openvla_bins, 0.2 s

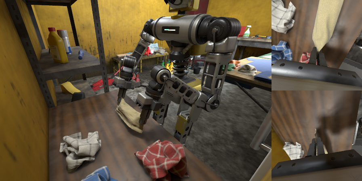R -84 51 706, -25 94 22, 80 7 60, 5. L 30 129 547, -30 90 30, 79 6 61, 5. Base. Camera 1269, -2 -89 -46

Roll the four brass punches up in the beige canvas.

131 119 139 126 127 130 10 130 119 138 126 127 130 3 128 128 128
